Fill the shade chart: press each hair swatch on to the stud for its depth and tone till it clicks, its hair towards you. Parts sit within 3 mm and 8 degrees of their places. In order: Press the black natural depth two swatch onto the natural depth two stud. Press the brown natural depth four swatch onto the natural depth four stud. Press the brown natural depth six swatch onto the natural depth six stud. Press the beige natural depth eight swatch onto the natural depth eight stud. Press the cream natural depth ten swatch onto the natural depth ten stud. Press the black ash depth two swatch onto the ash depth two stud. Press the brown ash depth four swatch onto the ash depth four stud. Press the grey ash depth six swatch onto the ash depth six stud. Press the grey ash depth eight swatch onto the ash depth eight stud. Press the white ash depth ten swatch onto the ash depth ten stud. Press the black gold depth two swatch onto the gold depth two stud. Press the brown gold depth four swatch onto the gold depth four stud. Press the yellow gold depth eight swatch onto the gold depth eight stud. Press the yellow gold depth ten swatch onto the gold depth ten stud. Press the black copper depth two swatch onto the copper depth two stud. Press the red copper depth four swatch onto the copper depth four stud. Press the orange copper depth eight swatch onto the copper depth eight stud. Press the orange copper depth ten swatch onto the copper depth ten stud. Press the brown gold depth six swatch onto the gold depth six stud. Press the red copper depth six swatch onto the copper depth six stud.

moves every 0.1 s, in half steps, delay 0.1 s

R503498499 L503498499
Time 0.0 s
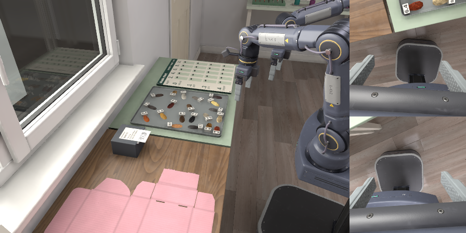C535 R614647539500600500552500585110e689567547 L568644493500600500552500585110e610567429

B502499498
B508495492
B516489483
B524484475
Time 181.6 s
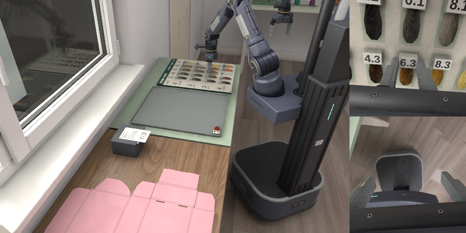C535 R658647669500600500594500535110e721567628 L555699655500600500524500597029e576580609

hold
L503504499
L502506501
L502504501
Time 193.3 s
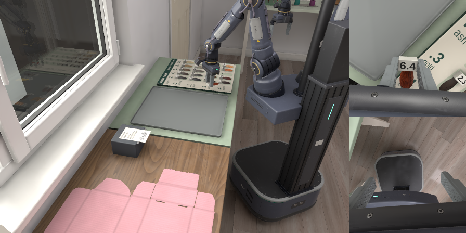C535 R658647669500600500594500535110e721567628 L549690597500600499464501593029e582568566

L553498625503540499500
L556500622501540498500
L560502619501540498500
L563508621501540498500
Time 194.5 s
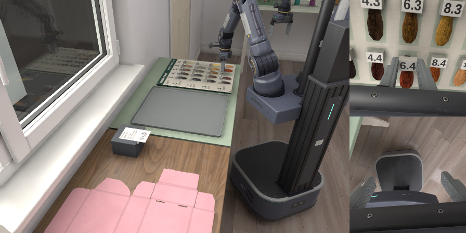C535 R658647669500600500594500535110e721567628 L575695650500600500524500597029e583574604

hold
hold
L499498497
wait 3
L503510497500502500500
L505522498500504500500
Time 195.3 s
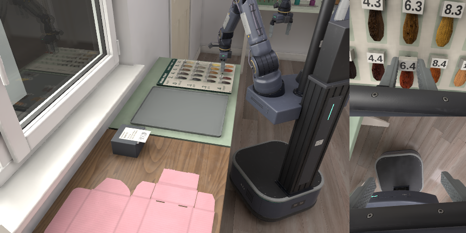C535 R658647669500600500594500535110e721567628 L574696650500600500524500597029e583574603

L505524498
L503518499
L501516498
L501512498
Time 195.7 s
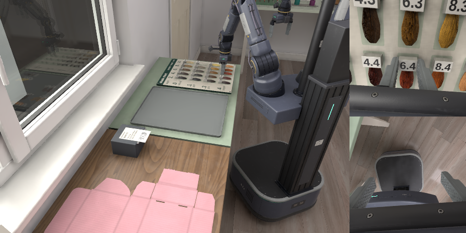C535 R658647669500600500594500535110e721567628 L575701650500600500526500597029e582576607

L501508498
hold
hold
L501504498500500500515
L501502498
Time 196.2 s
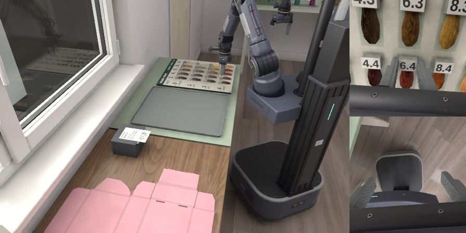C535 R658647669500600500594500535110e721567628 L575701650500600500526500597029e582577608

hold
L501498498
L501484498
L501464498
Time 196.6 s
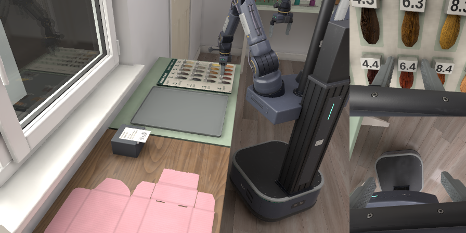C535 R658647669500600500594500535110e721567628 L575701650500600500526500597044e582577608

L504432500
L512404503
L526388511
L543388517
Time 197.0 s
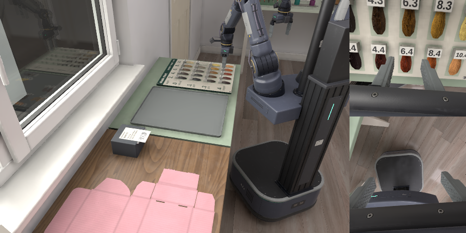C535 R658647669500600500594500535110e721567628 L577685651500600500526500597044e584571598

L559386524
L569392526
L566422524
L554454520
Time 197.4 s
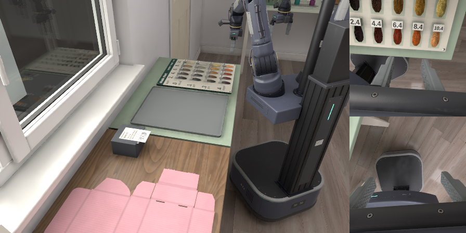C535 R658647669500600500594500535110e721567628 L589662656500600500526500597044e588567586

L533478514
L517492505
hold
L503500499
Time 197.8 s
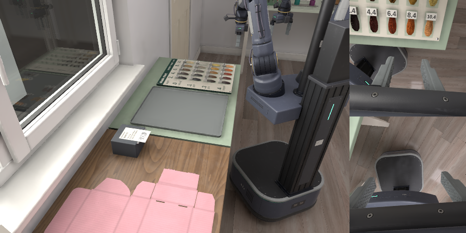C535 R658647669500600500594500535110e721567628 L596658658500600500526500597044e590567587

hold
hold
hold
hold
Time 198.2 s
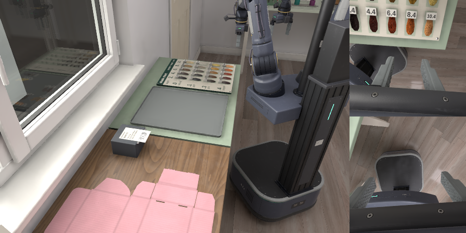C535 R658647669500600500594500535110e721567628 L596658659500600500526500597044e590567587

hold
hold
hold
hold
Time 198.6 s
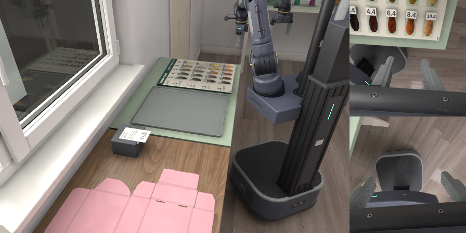C535 R658647669500600500594500535110e721567628 L596658659500600500526500597044e590567587

done
